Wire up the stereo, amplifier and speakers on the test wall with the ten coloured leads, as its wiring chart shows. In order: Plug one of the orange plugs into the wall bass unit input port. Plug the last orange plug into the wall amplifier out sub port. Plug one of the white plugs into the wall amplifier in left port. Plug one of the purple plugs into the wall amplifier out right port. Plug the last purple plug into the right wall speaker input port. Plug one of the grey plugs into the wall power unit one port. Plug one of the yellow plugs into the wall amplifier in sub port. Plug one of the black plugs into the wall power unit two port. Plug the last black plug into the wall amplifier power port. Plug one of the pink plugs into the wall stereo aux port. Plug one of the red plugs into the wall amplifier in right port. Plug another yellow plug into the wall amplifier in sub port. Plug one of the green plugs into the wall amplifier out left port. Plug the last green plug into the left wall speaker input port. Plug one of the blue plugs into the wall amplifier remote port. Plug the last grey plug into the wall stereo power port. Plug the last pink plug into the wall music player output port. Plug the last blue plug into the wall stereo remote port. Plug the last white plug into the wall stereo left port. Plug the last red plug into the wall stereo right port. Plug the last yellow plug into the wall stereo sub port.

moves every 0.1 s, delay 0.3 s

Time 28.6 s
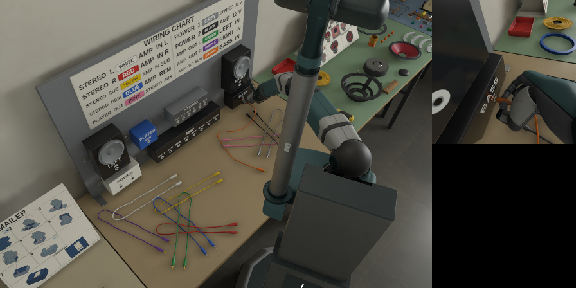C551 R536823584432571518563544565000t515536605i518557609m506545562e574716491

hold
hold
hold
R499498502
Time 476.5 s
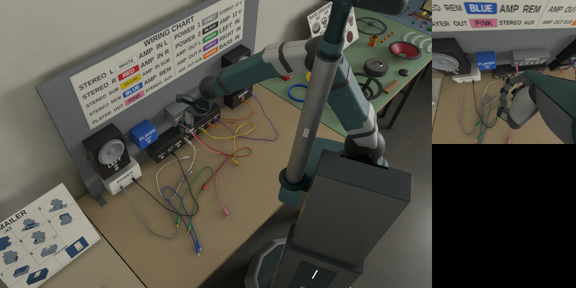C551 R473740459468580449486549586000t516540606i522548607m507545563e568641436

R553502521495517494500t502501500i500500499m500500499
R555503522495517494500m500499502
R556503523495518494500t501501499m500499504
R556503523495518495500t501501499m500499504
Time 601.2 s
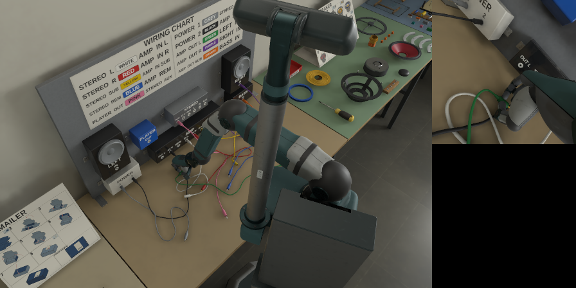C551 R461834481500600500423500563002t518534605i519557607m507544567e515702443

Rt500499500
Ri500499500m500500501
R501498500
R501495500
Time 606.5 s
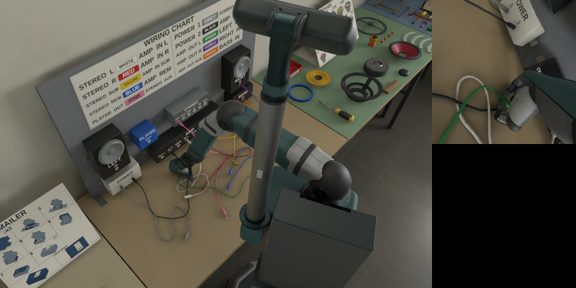C551 R462834480518597517406511532002t517534606i519558607m506544571e513701441

R500500499509490501500t500501500
R501500499509491501500
R501500500509491501500
R500500500509492501500
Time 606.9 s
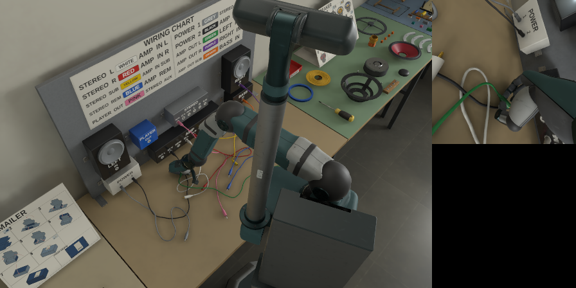C551 R462834481514593533402509517001t517534606i518558607m506544569e513701440

R500500499508493501500
R500501499509493502500
R501501500509493502500
R501500500509494502500
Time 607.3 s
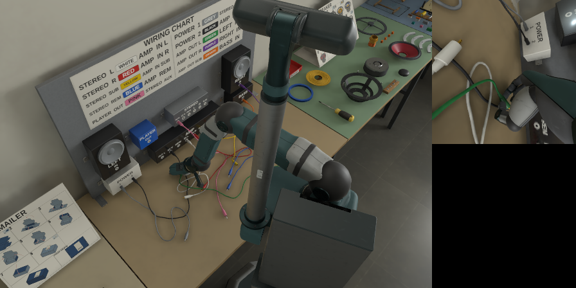C551 R461834481508588547400506504001t517534606i518558608m506544569e512702440

R500500500509495502500
R500500500509495503500
R500501500509495503500
R500501500509496503500
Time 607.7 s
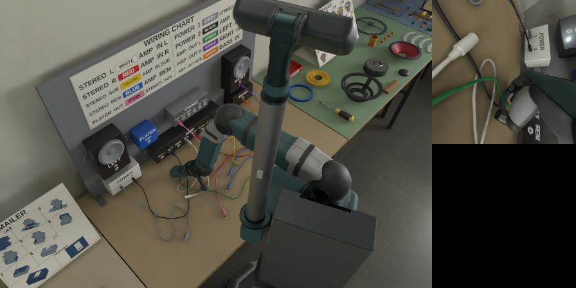C551 R461834481500581558400504495001t517534606i518558608m506544569e512704439

R500500500508496503500
hold
hold
hold
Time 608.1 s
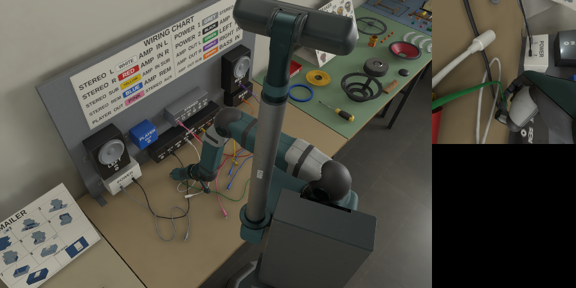C551 R461833482492573568401501488001t517534606i518558608m506544569e511707439

hold
Rt501502499i501497498
Rt501504498i501495497m500500498
R500498500t501505498i501494497m500500497
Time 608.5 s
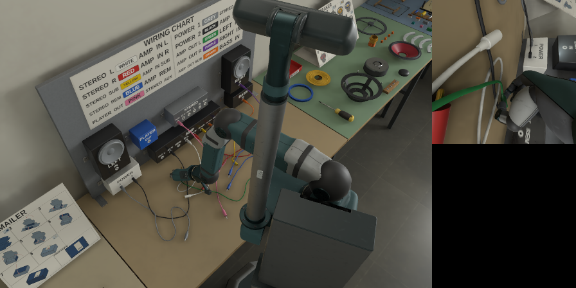C551 R461833482490570571401500486001t517534606i518558608m506544569e511708439

R500496500m500500497
R500493500i501495498m500500497
R500490500m500500497
R500486500
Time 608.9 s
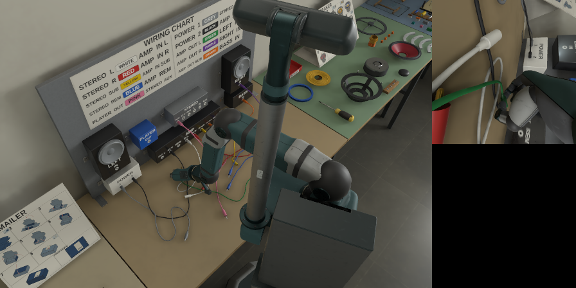C551 R461833482490570571401500486001t518535606i519557607m506544568e511707439

R500484500
R500483500m500501499
R501484500
R500487501501500500500
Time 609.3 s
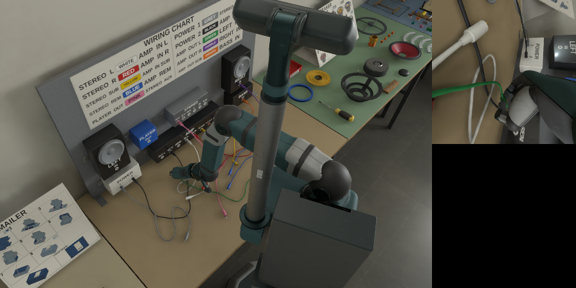C551 R461829482490570571401500486001t518535606i519557608m506544564e511703439

R500491501
hold
R501499500
hold
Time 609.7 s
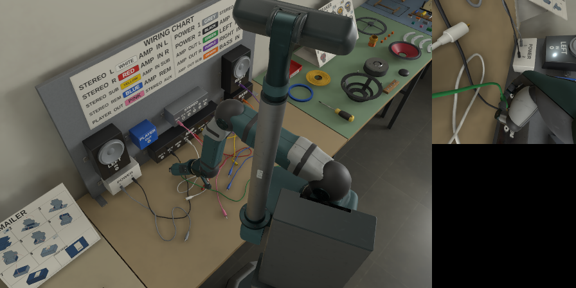C551 R461822482490569571401500486001t518535606i519556608m506545563e512697438

hold
R498500500501497495500
R496500500502494491500
R494500501503492488500
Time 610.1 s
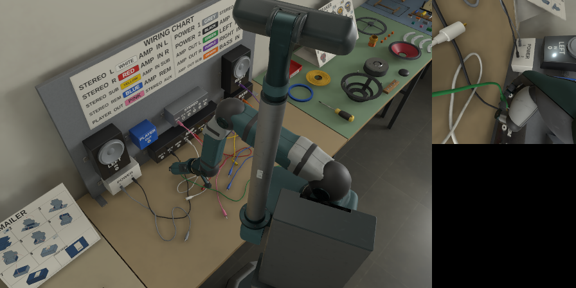C551 R461821482490569571401500486001t518535606i519556608m506545563e512696438

R492501501503490485500
R491501500503487482500t501506498i501494498
R491501500503485480500t501507497i501493497
R491501501503484481500t501508497i501492496
